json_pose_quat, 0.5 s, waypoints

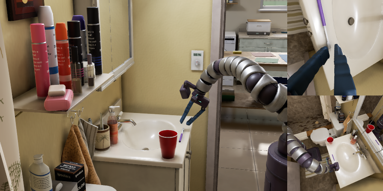R 547 -504 56, 45 0 -89, 89 1 45, 19. Camera 340 1406 800, 21 -93 -29, -98 -22 -2
{"arm": {"position": [0.547, -0.504, 0.056], "rotation": [0.161, 0.685, 0.691, 0.163], "gripper": 0.019}}

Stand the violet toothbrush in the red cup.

{"arm": {"position": [0.546, -0.508, 0.040], "rotation": [0.165, 0.685, 0.691, 0.162]}}
